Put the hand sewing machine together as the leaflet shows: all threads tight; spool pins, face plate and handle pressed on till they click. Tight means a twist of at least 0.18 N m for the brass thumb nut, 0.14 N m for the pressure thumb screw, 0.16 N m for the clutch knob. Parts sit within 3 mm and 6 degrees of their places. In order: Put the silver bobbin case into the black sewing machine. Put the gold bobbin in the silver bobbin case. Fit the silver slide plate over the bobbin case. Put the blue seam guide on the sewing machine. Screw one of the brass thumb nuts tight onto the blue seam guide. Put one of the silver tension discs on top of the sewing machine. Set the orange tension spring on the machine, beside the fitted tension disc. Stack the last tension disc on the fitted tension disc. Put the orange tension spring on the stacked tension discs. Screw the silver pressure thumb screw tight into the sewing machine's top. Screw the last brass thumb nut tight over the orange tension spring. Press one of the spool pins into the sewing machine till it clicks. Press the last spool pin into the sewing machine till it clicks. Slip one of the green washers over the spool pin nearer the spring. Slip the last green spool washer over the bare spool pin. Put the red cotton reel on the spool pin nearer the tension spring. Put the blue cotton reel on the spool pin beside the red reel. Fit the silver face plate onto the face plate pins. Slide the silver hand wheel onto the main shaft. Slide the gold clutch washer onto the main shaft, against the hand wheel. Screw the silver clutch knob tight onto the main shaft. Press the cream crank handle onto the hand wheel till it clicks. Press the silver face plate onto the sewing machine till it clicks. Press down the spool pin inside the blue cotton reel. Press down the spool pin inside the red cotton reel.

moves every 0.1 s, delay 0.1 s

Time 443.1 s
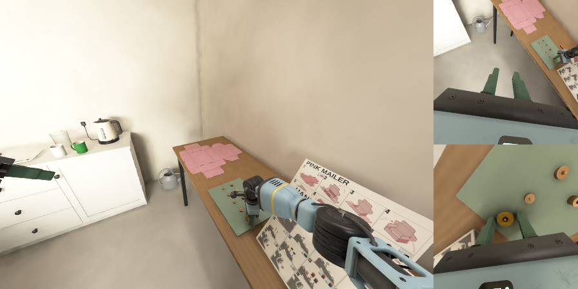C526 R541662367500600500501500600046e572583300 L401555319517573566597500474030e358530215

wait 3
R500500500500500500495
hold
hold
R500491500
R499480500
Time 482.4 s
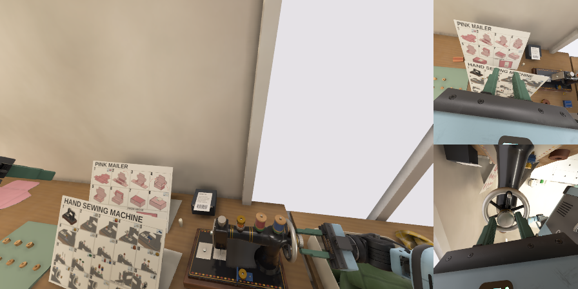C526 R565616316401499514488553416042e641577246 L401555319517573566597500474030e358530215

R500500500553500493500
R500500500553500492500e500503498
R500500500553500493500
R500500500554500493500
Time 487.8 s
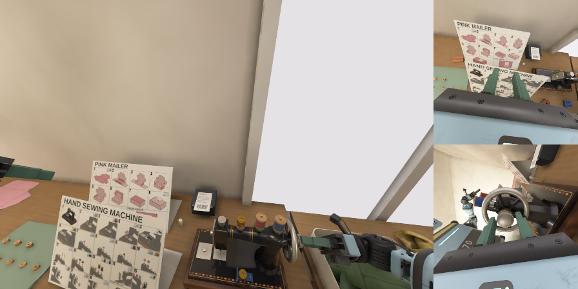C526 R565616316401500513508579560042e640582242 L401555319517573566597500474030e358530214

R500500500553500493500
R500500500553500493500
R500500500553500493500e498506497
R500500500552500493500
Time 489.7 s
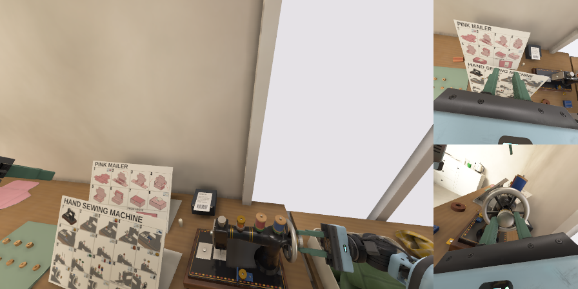C526 R565616316401499514512449585035e638589239 L401555319517573566597500474030e358530214

R500500500448500507500e504488506
R500500500447500506500
R500500500447500507500
R500500500447500507500
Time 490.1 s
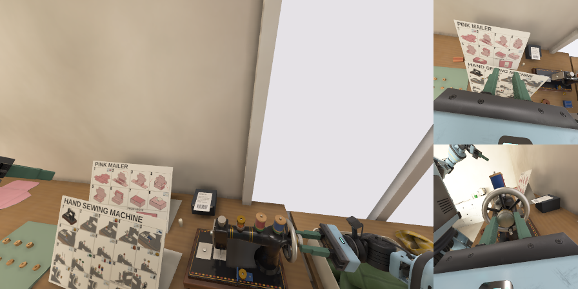C526 R565616316401500514513527595035e639584241 L401555319517573566597500474030e358530215

R500500500447500507500
R500501500448500507500
R500501500447500507500
R500501500447500507500e502491506
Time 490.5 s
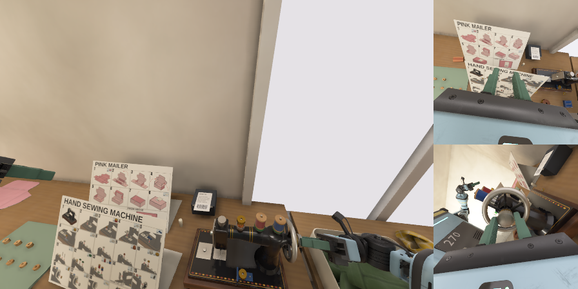C526 R565616316401500513506588547035e640582243 L401555319517573566597500474030e358530215

R500501500447500507500
R500501500447500506500
R500501500447500506500
R500501500447500506500
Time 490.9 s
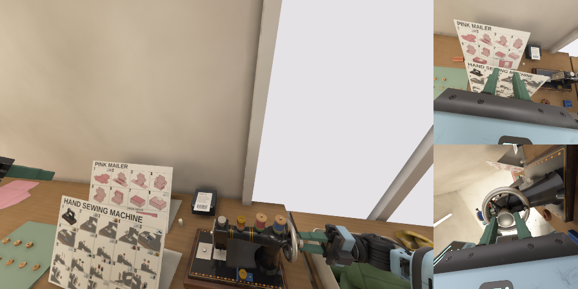C526 R565616316401500513497597478035e640579245 L401555319517573566597500474030e358530214

R500501500447500506500
R500501500451500506510
R500501500469500503506
hold
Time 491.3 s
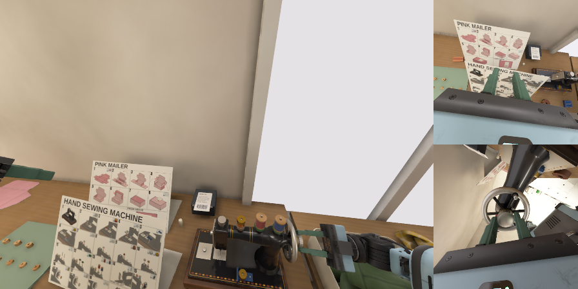C526 R564616316401499513488547413045e641577246 L401555319517573566597500474030e358530214

R500500500499500500500
R500500500504500500500
R500500500522499497500
R500500500542499494500e500501499
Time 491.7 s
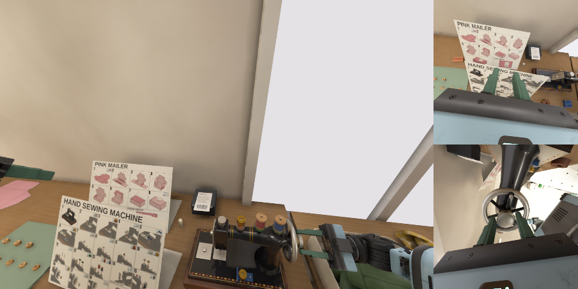C526 R565616316401500513488550414041e640577246 L401555319517573566597500474030e358530214

R500500500552500493500
R500500500553500493500
R500500500553500493500
R500500500553500493500
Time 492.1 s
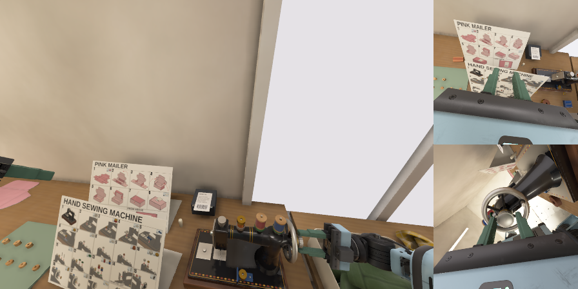C526 R565616316401500513496593464041e640578245 L401555318517573566597500474030e358530214

R500500500552500493500
R500500500553500493500
R500500500553499493500e498505498
R500500500553499493500
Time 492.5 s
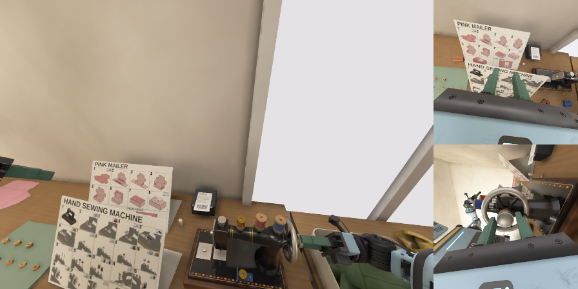C526 R565616316401500514507585552041e640582242 L401555319517573566597500474030e358530214

R500499501553500493500
R499501500552500493500
R500500500553500493500
R500500499553499493500e498508496
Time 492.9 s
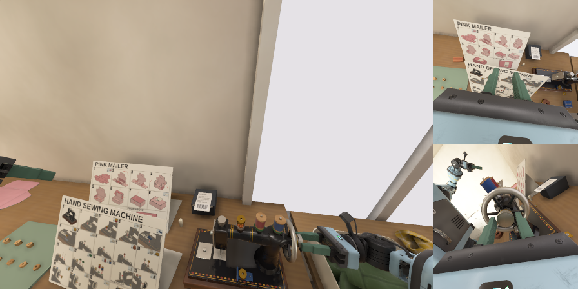C526 R565616316401500514513520597041e639586240 L401555319517573566597500474030e358530215

R500500500553499493500
R499500500553499494500
R500500500553500494500e496510495
R500500500549500494488
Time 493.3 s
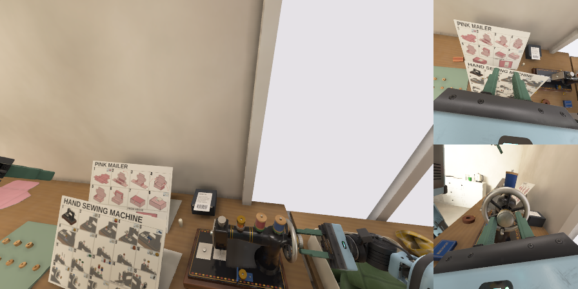C526 R564616316401500513511442581041e637590238 L401555319517573566597500474030e358530214

R500500500530500496500
R500500500510500498500
hold
R500500500500500500494
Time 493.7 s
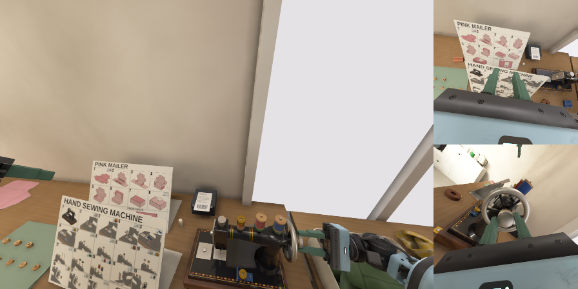C526 R565616316401500513507416554035e636592238 L401555319517573566597500474030e358530214

hold
hold
R500500500477500503500
R500500500455500506500
R500500500448500507500
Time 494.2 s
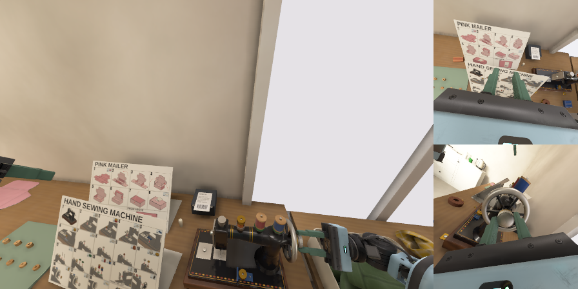C526 R565616316401500513511439579034e637590238 L401555319517573566597500474030e358530214

R500500500448500507500
R500500500447500507500
R500500500447500507500
R500500500447500507500
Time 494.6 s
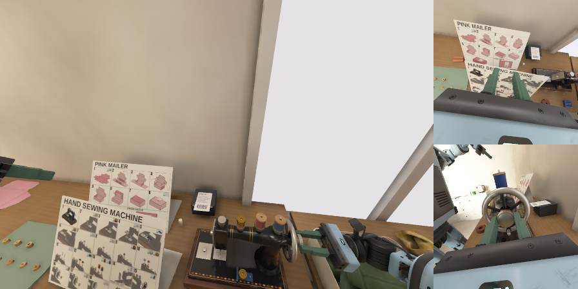C526 R564616316401499513513516598034e638586240 L401555319517573566597500474030e358530214

R500500500448500507500
R500501500447500507500
R500501500447500507500e502491506
R500501500447500507500
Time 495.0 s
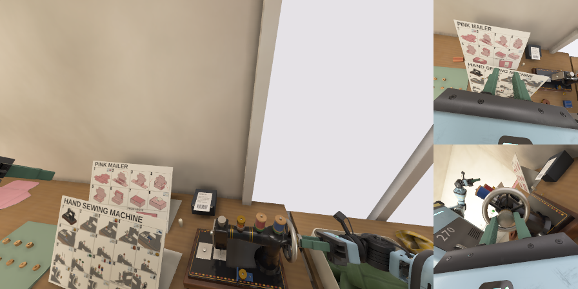C526 R564616316401499513507583556034e639583243 L401555319517573566597500474030e358530215

R500501500447500507500
R500501500447500507500
R500501500447500507500
R500501500446500507500
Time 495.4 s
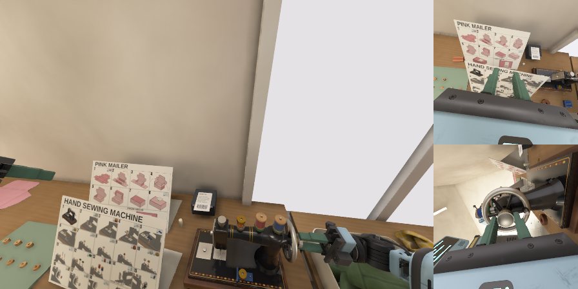C526 R564616316401499514498599489034e640581244 L401555319517573566597500474030e358530215

R500501500447500507500
R500501500446500507500e501492506
R500501500449500507506
R500501500468500505500
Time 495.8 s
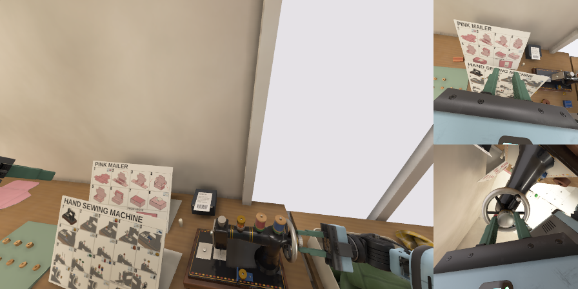C526 R564616316401499514488554417039e640577246 L401555319517573566597500474030e358530215

hold
R500499500
R500499500503500499500
R500500500520500497500
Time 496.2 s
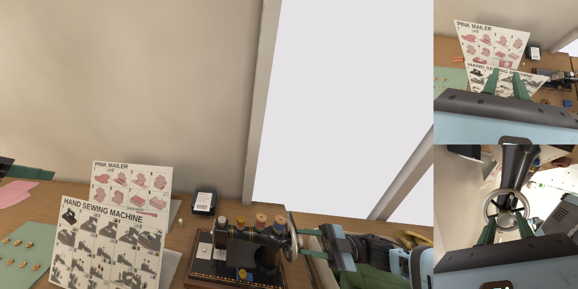C526 R564616316401499514487546412042e640577246 L401555319517573566597500474030e358530215

R500500500538500495500
R500500500545500494500
R500500500546500494500
R500500500547500494500
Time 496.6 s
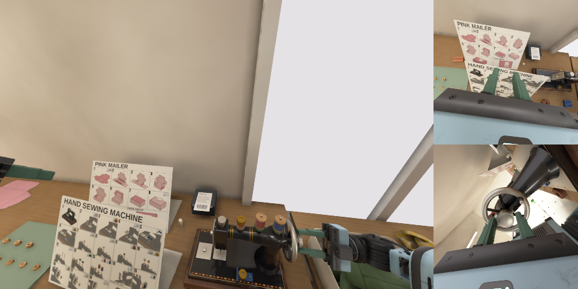C526 R564616316401499514492586449042e640579245 L401555319517573566597500474030e358530215

R500500500547500493500
R500500500547500493500e499503498
R499500500546500494500
R500500500546500494500
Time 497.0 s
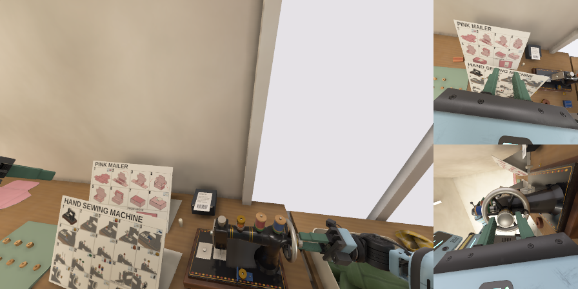C526 R564616316401499513503596527042e640582244 L401555319517573566597500474030e358531215

R500501500546500494500
R500500500547500494500
R500500500546500494500e499505497
R500500500546500494500
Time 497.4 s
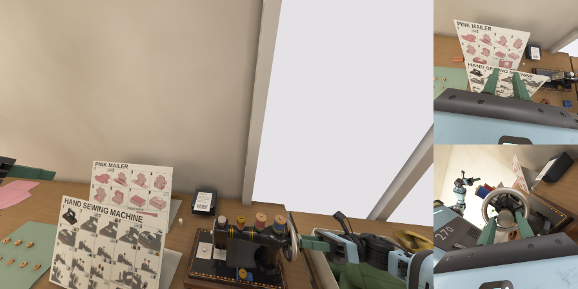C526 R564617316401499513511554583042e639585242 L401555319517573566597500474030e358530215

R500500500543500494488
R500500499527500496500
hold
hold
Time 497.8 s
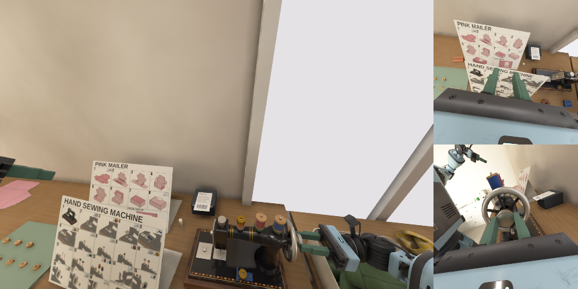C526 R564617316401500513513515598033e638586241 L401555319517573566597500474030e358530215

hold
R499500500500500500495
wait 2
R500500500479500503500
R500500500458500506500
R500500500449500507500
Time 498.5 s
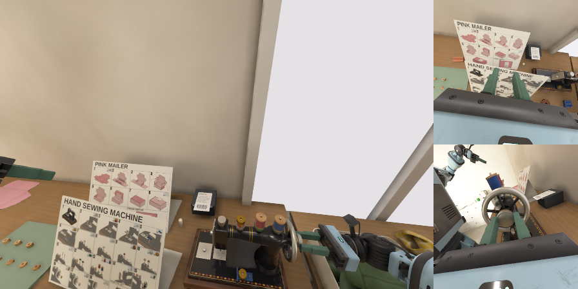C526 R564617316401500513512534593035e639585241 L401555319517573566597500474030e358530215

R500500500449500507500
R500501500450499507500e502491507
R500500500450499507500
R500501500450500507500
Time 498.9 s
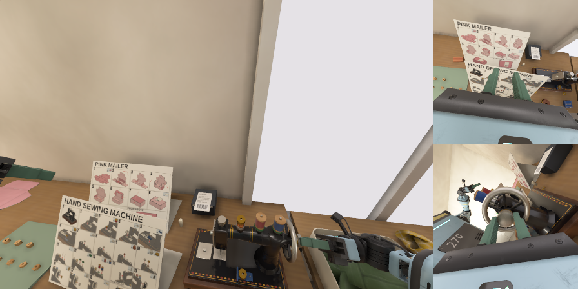C526 R564616316401499513506585552035e639583243 L401555319517573566597500474030e358530215

R500501500449500507500
R500501500450499507500
R500501501450499507500
R500501500450500507500
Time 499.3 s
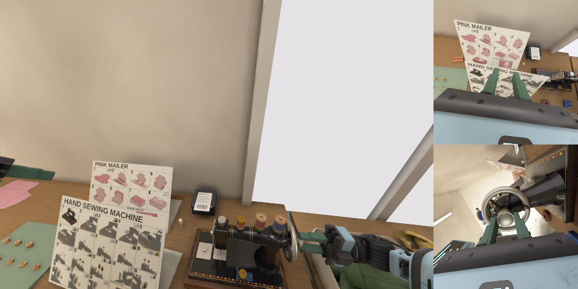C526 R564616316401499513496598481034e640580244 L401555319517573566597500474030e358530215

R500501500453500506500
R500501500471500504500
R500501499489500502500
hold
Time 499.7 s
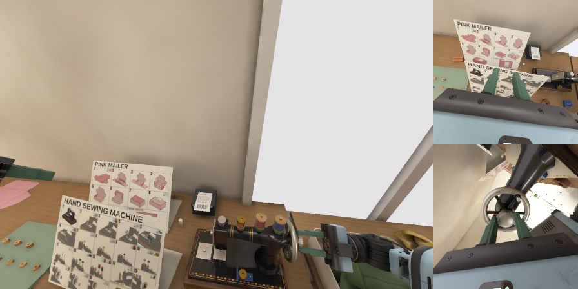C526 R564616316401498514489567427034e640578245 L401555319517573566597500474030e358530214

hold
R500501499501500500510
R500501499501500500508
hold
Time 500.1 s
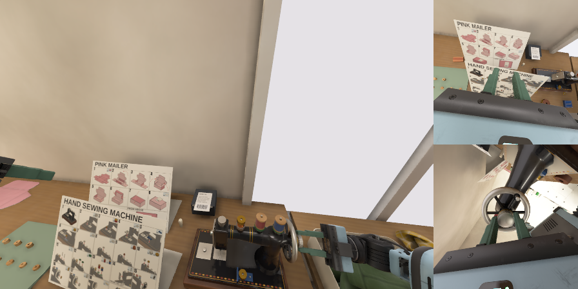C526 R564616316401498514488566426038e640578245 L401555319517573566597500474030e358530214

hold
R502500500501500499500
R508500499503500498500
R515500499506500497500
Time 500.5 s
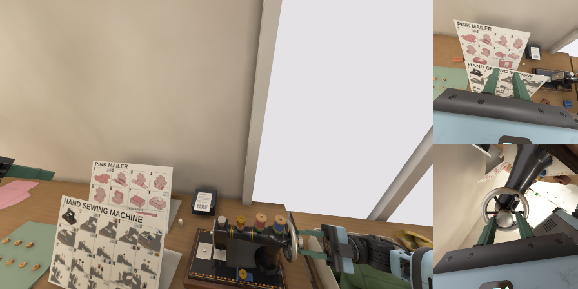C526 R565616315401499514489567427042e640578245 L401555319517573566597500474030e358530214

R514501500514500493500
R510502501523501488500
R508502502529500485500
R509501504532498483500
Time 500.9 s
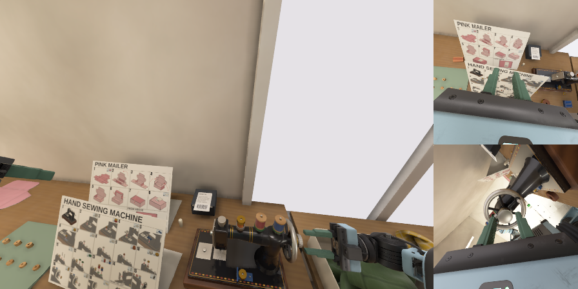C526 R570617316402509516499585447042e642575242 L401555319517573566597500474030e358530214

R510501505533497482500
R510501505533495482500e504487496
R509501504532493482500
R510500504531492482500
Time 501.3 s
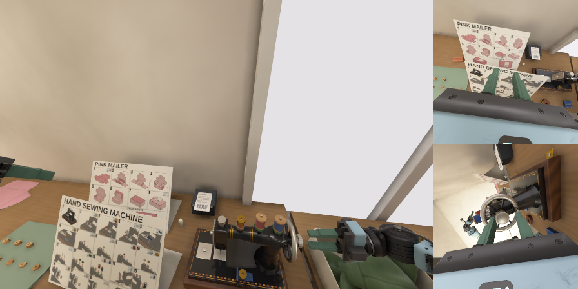C526 R575617318406529519530595502042e644569240 L401555319517573566597500474030e358530214

R509501504527492483500
R508502505525492484500
R507502507525490484500
R507502508526488483500
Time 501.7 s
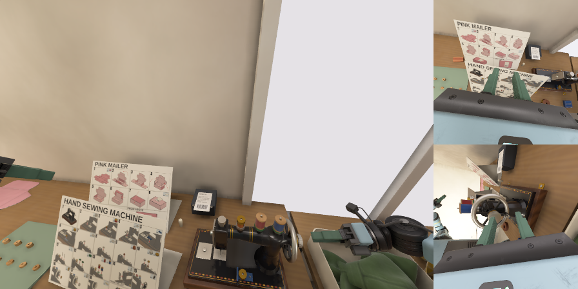C526 R579618320413544522549576543042e645567238 L401555319517573566597500474030e358530215

R507502509526486481500
R507502510527485480500
R507502510526483480500
R508502510525482480500
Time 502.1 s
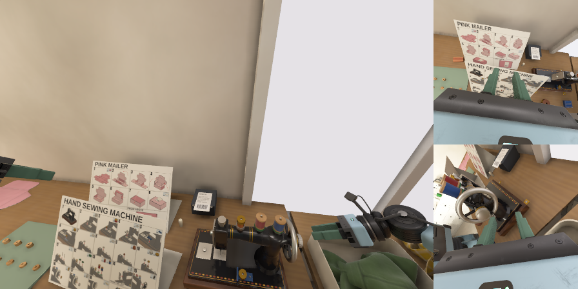C526 R582619324423560524551534579042e645566240 L401555319517573566597500474030e358530215

R508501510524480480500
R508501510522479480500
R508501511521478480500
R508500511521477479500
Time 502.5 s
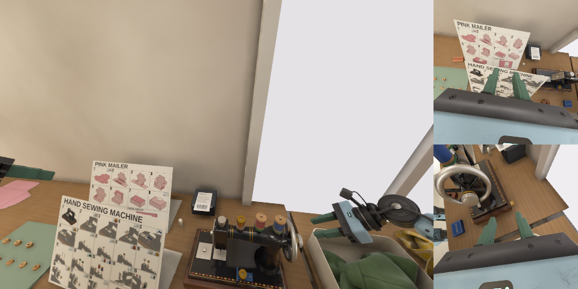C526 R586620329436573525526490596042e644567243 L401555319517573566597500474030e358530215

R508500510519476479500
R508500511518475480500
R509501511516474480500e496499513
R509500511515474479500
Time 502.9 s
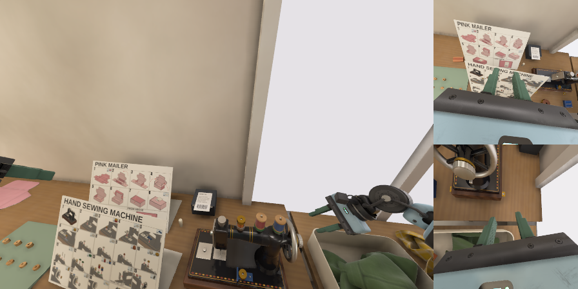C526 R590620334452584525481462591042e642567248 L401555319517573566597500474030e358530215

R509499511514473479500
R508500510512471479500
R508500510510470479500
R509500510509471480500
